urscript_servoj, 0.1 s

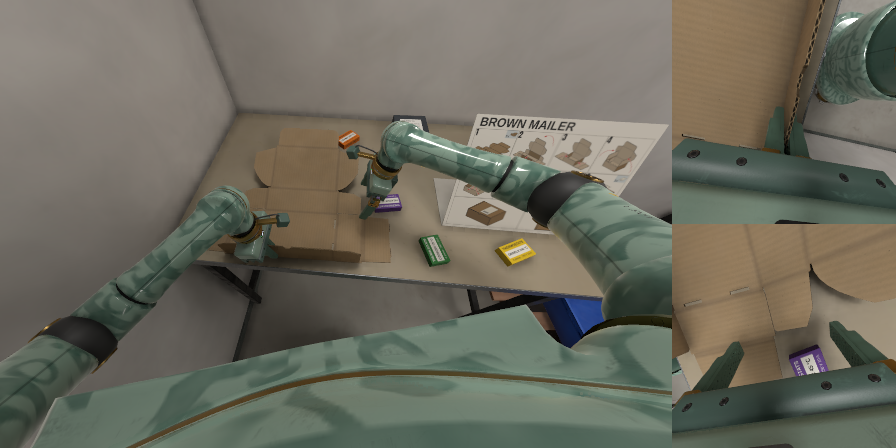R joints 61 38 -69 90 94 -88 -3, 512 -163 846, 8 25 -96, 97 -26 2, 110. L joints 36 28 -50 105 86 -114 -14, 403 110 810, -2 -20 -98, -97 25 -3, 3. Torso joints 339. Base. Camera 132 -12 1360, 51 -9 -85, -17 -98 0
servoj([1.0650, 0.6555, -1.2033, 1.5717, 1.6477, -1.5287, -0.0459]) # right
rq_move(0) # right
servoj([0.6275, 0.4891, -0.8745, 1.8372, 1.5021, -1.9824, -0.2373]) # left
rq_move(248) # left
set_torso([0.339])
set_base([0.000, 0.000, 0.0000])

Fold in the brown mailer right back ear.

servoj([1.0407, 0.6621, -1.1918, 1.5659, 1.6494, -1.4960, -0.0881]) # right
servoj([0.6178, 0.4805, -0.8780, 1.8056, 1.4885, -1.9668, -0.2592]) # left
rq_move(255) # left
set_base([0.000, 0.000, 0.0002])
